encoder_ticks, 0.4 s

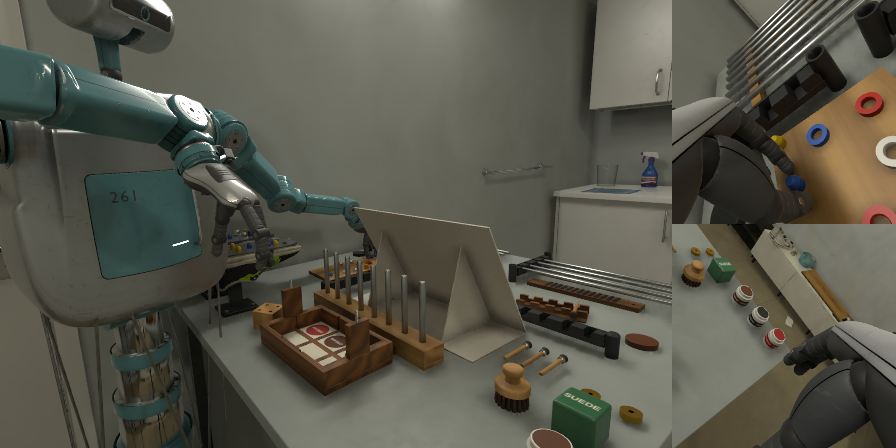R joints 102 16 -98 120 -123 92 -74, 409 -5 274, 0 0 -100, 100 0 0, 96, tips 15 -12 123, 21 106 124, 4 106 125. L joints -21 47 58 45 36 -42 16, 78 840 27, 0 0 -100, -14 -99 0, 12, tips 15 -28 125, 15 -65 126, 6 -43 74. Torso joints 375. Base. Camera 870 -340 416, -62 76 -18, 78 63 -4
3204,2225,936,3418,653,3090,1210,96,15,-12,123,21,106,124,4,106,125,1813,2577,2712,2562,2458,1568,2234,12,15,-28,125,15,-65,126,6,-43,74,375,0,0,2048

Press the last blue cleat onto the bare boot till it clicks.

3204,2225,936,3417,653,3090,1210,96,15,-12,123,21,106,124,4,106,125,1814,2577,2712,2561,2458,1569,2234,0,15,-38,124,16,-54,126,6,-43,73,375,0,0,2048
